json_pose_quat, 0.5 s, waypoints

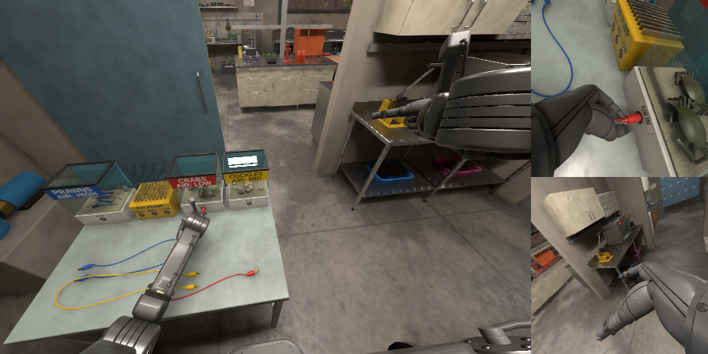R 447 -320 529, 87 16 -47, 13 -99 -10, 81, tips 13 -10 103, 18 89 104, 3 90 105, -11 90 102, -24 88 86. L 614 200 45, 76 -32 -56, 0 -87 50, 5, tips 12 -27 105, 13 -53 106, 6 -36 59, -8 -34 52, -18 -33 47. Base. Camera 137 -12 684, 72 -9 -68, -13 -99 0
{"right": {"position": [0.447, -0.320, 0.529], "rotation": [0.078, -0.856, -0.031, -0.510], "gripper": 0.081, "thumb": [0.013, -0.010, 0.103], "index": [0.018, 0.089, 0.104], "middle": [0.003, 0.090, 0.105], "ring": [-0.011, 0.090, 0.102], "little": [-0.024, 0.088, 0.086]}, "left": {"position": [0.614, 0.200, 0.045], "rotation": [0.235, 0.877, 0.108, 0.405], "gripper": 0.005, "thumb": [0.012, -0.027, 0.105], "index": [0.013, -0.053, 0.106], "middle": [0.006, -0.036, 0.059], "ring": [-0.008, -0.034, 0.052], "little": [-0.018, -0.033, 0.047]}, "base": [0.000, 0.000, 0.000]}

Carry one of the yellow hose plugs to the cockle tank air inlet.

{"right": {"position": [0.445, -0.319, 0.530], "rotation": [0.077, -0.856, -0.031, -0.511]}, "left": {"position": [0.536, 0.209, 0.078], "rotation": [0.273, 0.895, -0.143, 0.322], "gripper": 0.015, "thumb": [0.013, -0.020, 0.105], "index": [0.012, -0.059, 0.106], "middle": [0.006, -0.037, 0.061], "ring": [-0.008, -0.034, 0.056], "little": [-0.018, -0.033, 0.049]}, "base": [0.000, 0.000, 0.001]}
